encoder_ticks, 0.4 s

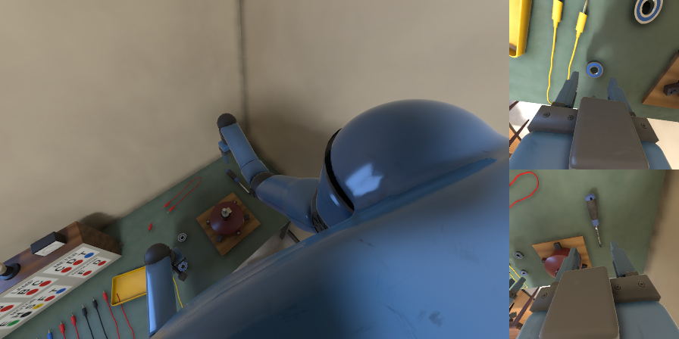R joints 11 32 68 0 -99 -13, 611 -322 232, 0 0 -100, 2 -100 0, 60. L joints -15 -5 88 0 -83 17, 386 133 65, 0 0 -100, 3 -100 0, 56. Torso joints 845. Base. Camera 86 -45 979, 44 -35 -83, -62 -78 0
2177,2410,2817,2050,917,1903,60,1875,1994,3045,2047,1104,2244,56,845,0,0,2048

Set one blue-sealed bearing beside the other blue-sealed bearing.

2177,2409,2819,2050,916,1903,60,1874,2020,2922,2047,1202,2245,56,845,0,0,2048
